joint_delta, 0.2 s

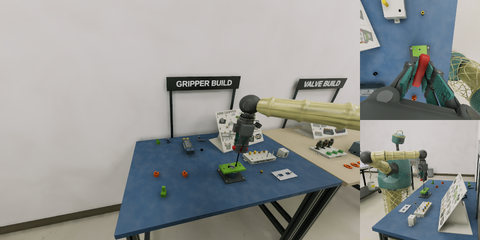R joints 137 58 54 112 -66 -87 -35, 650 -330 184, -1 1 -100, -99 17 1, 19. Torso joints 524. Base. Camera 143 -4 559, 92 -3 -39, -3 -100 0

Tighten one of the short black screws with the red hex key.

R520493472501506513749481 T501 B500500500
